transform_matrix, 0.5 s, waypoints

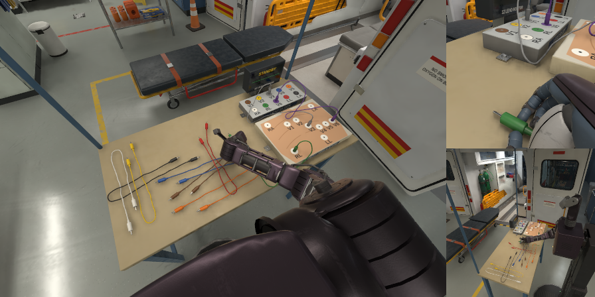R 507 -287 848, 56 9 -82, 16 -99 0, 6, tips 15 25 90, 15 49 92, 6 36 63, -8 34 56, -18 33 50. Base. Head -28 57. Camera 112 -35 1494, 48 -25 -84, -47 -88 0
matrix: 0.814 0.159 0.559 0.507 0.134 -0.987 0.086 -0.287 0.565 0.005 -0.825 0.848; gripper: 0.006; thumb: 0.015 0.025 0.090; index: 0.015 0.049 0.092; middle: 0.006 0.036 0.063; ring: -0.008 0.034 0.056; little: -0.018 0.033 0.050
base: 0.000 0.000 0.000
head: -0.489 0.996

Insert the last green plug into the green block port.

matrix: 0.813 0.160 0.560 0.508 0.134 -0.987 0.087 -0.286 0.566 0.005 -0.824 0.851; gripper: 0.009; thumb: 0.015 0.025 0.091; index: 0.015 0.054 0.092; little: -0.018 0.033 0.049
head: -0.487 0.996
